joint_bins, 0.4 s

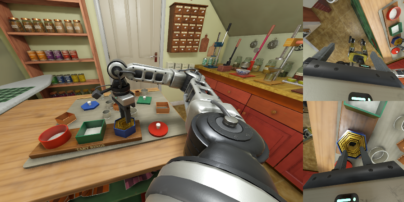R joints 91 74 -77 118 -83 102 -27, 366 -322 102, 0 0 -100, 95 -32 0, 38. L joints 167 10 -147 58 -17 115 -156, 367 170 456, 0 0 -100, 0 -100 0, 110. Torso joints 462. Base. Head -59 30. Camera 87 -77 386, 44 -75 -49, -86 -51 0

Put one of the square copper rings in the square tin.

122 173 134 112 123 130 113 101 128 128 128 128 128 128 128 255 128 128 128 128 128 128
